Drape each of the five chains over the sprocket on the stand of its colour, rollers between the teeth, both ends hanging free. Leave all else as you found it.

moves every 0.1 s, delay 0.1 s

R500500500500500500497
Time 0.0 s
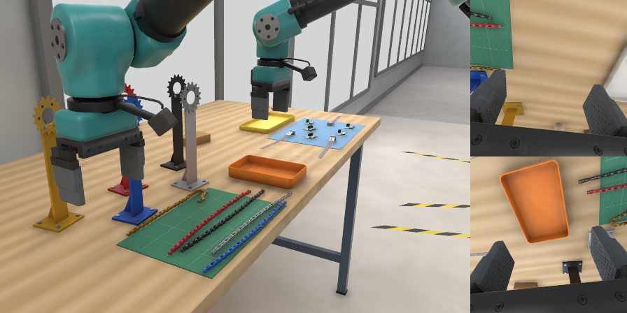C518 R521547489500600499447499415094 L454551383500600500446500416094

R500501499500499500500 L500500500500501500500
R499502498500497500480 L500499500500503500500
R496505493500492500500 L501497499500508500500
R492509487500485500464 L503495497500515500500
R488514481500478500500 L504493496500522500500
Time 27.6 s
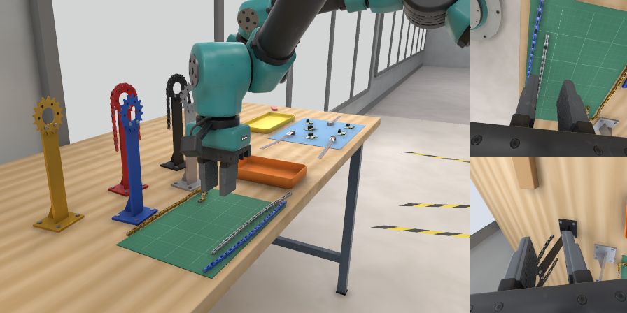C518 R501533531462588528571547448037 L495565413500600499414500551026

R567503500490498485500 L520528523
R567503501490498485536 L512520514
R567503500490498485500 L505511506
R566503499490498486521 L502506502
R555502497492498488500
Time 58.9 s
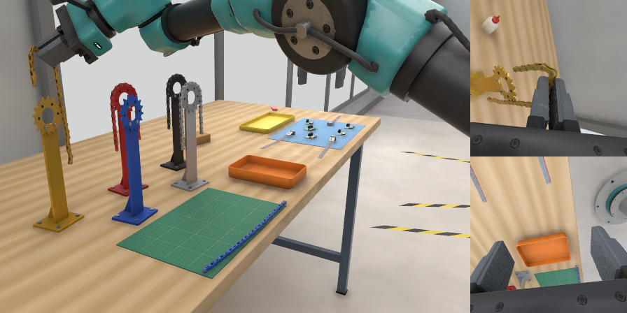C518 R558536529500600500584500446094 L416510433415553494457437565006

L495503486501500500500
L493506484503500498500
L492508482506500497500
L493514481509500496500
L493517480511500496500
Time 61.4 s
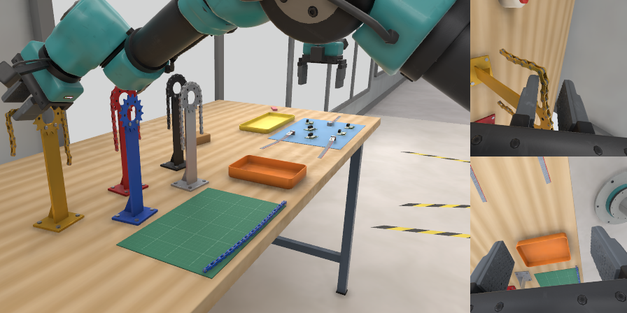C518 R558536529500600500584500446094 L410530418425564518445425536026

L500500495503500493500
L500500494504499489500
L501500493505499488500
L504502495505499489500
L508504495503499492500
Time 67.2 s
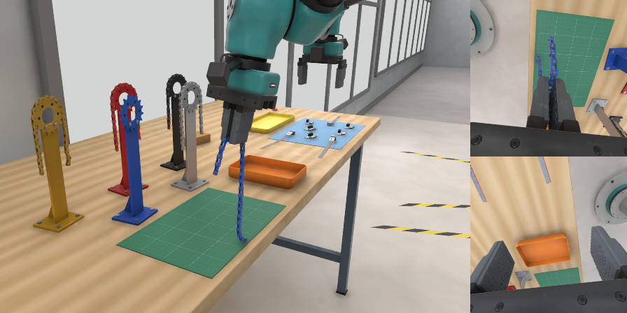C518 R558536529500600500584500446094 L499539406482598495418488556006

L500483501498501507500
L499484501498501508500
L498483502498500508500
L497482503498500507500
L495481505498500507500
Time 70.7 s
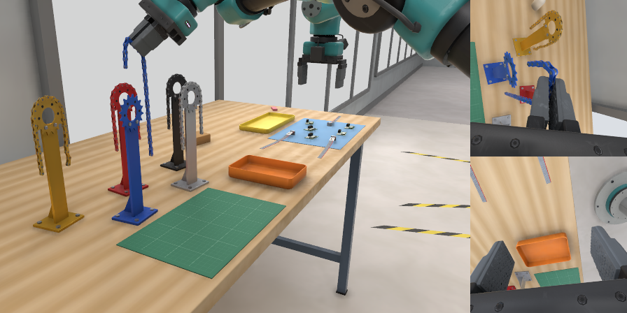C518 R558536529500600500584500446094 L453507446429567480438453563006

L500499495
L500499496
L499499496
L498500495
L497500493
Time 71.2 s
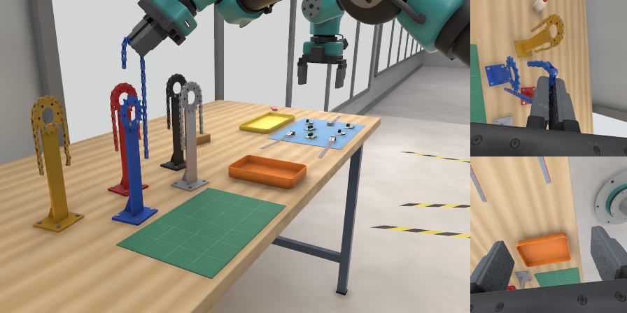C518 R558536529500600500584500446094 L453507444429567480438453563006

L497500491
L496501490
L495501488
L494503487
L493504484503500499500
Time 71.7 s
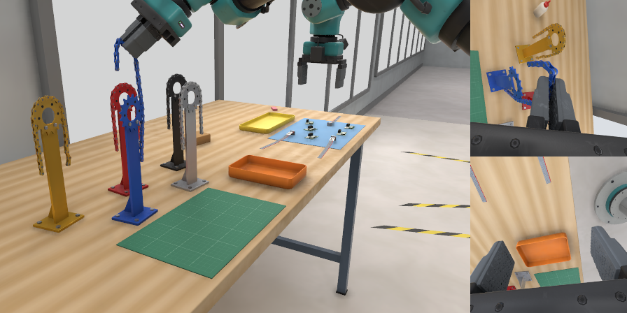C518 R558536529500600500584500446094 L451507438429567480438453563006

L492507482505500498500
L492512480507500497500
L491516479508500496500
L491519480509500495500
L493523483510500495500
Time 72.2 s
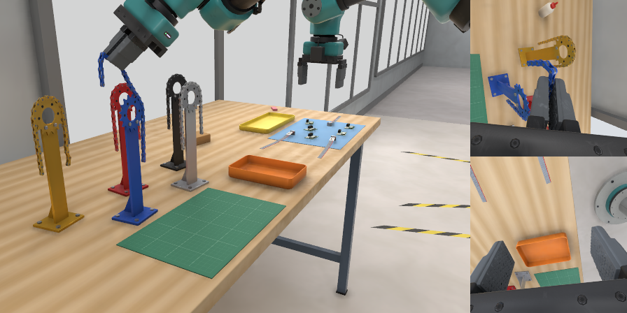C518 R558536529500600500584500446094 L446513428431571487436450558006

L494526487511500495500
L496527491512500495500
L498525495512500495500
L500520499510501496500
L500514501508500497500
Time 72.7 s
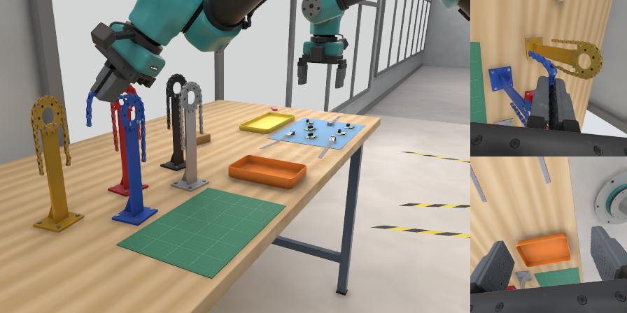C518 R558536529500600500584500446094 L444527422439579503431445547006

L500510501506500497500
L500506500503500498500
hold
hold
hold
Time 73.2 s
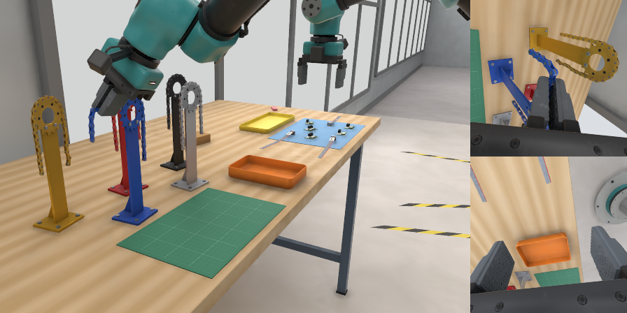C518 R558536529500600500584500446094 L444532422442581510429444542006

hold
hold
hold
hold
hold
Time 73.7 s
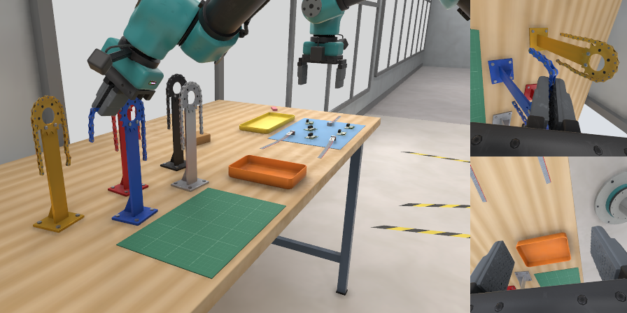C518 R558536529500600500584500446094 L444532422442581510429444542006

hold
hold
hold
L500500500500500500520
hold
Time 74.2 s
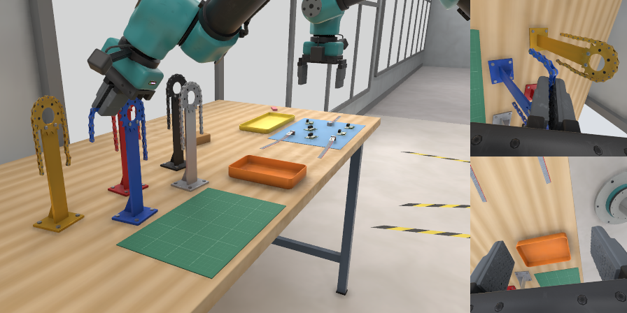C518 R558536529500600500584500446094 L444532422442581510429444542006

hold
hold
hold
L501499498
L501499495
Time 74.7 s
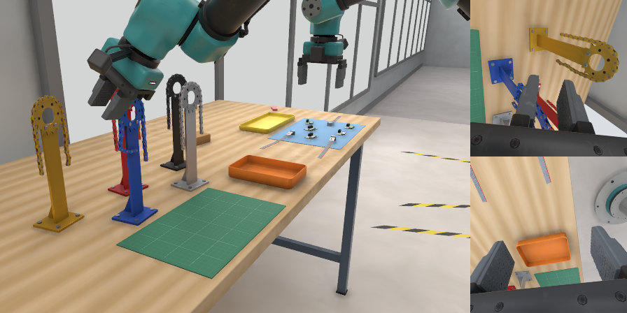C518 R558536529500600500584500446094 L444532422442581510429444542026

L500499493
L505498491499500499500
L523492485498499495500
L540487479497498491500
L548484476496498489500
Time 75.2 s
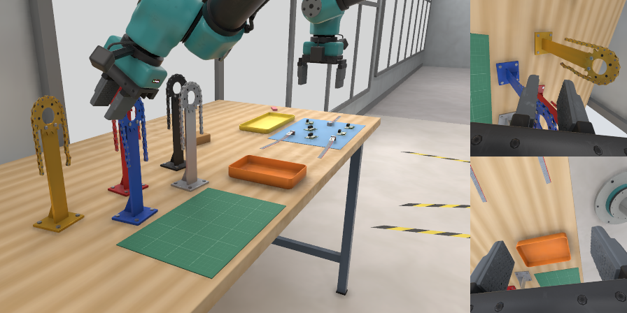C518 R558536529500600500584500446094 L448530417444583508427446542026

L544486479495498490503
L525492488
L508498497499499498518
hold
L500500500
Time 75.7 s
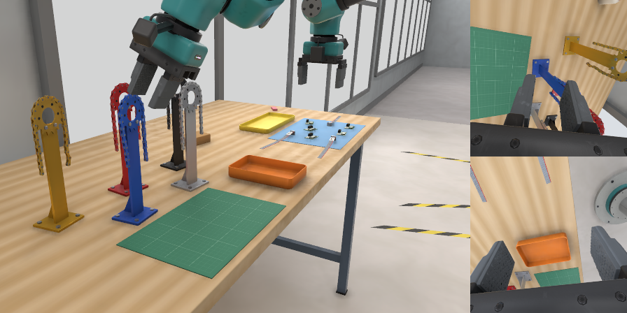C518 R558536529500600500584500446094 L465525409455589502420458543037

hold
L500500500500500500526
hold
hold
hold
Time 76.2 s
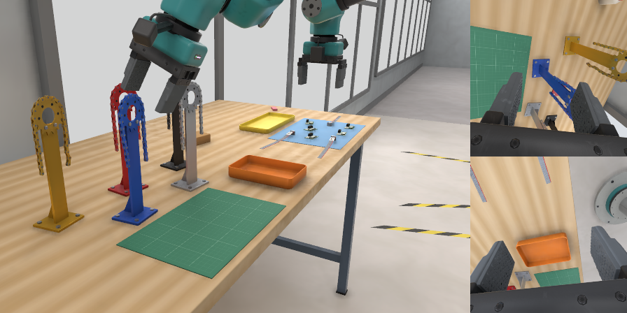C518 R558536529500600500584500446094 L465525409455589502420458542064

hold
hold
L500500500500500500518
hold
hold
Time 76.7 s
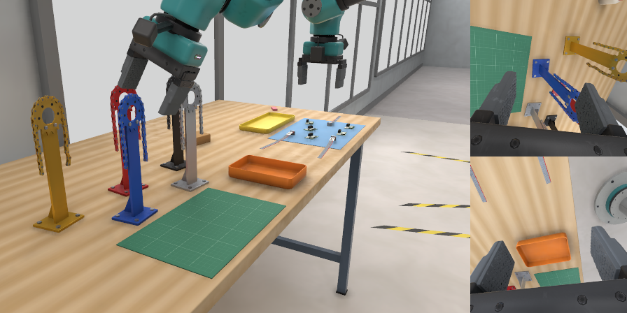C518 R558536529500600500584500446094 L465525409455589502420458542075

hold
L500500500500500500504
hold
hold
hold
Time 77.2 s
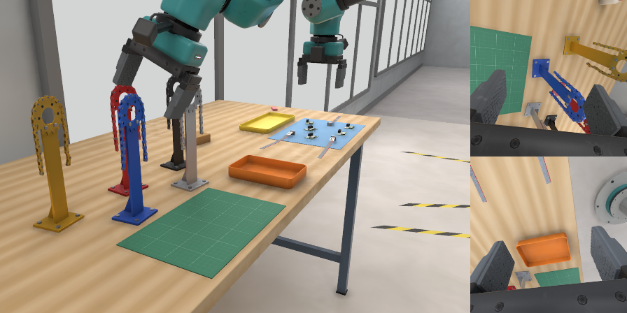C518 R558536529500600500584500446094 L465525409455589502420458542094

hold
hold
hold
hold
hold
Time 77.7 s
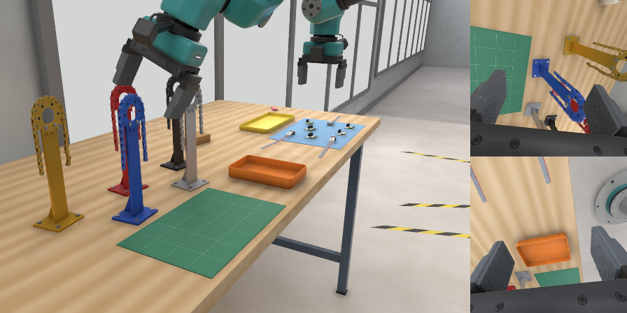C518 R558536529500600500584500446094 L465525409455589502420458542094

hold
hold
hold
hold
hold
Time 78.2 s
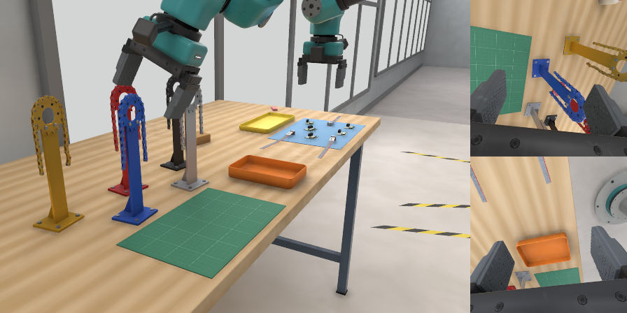C518 R558536529500600500584500446094 L465525409455589502420458542094

done
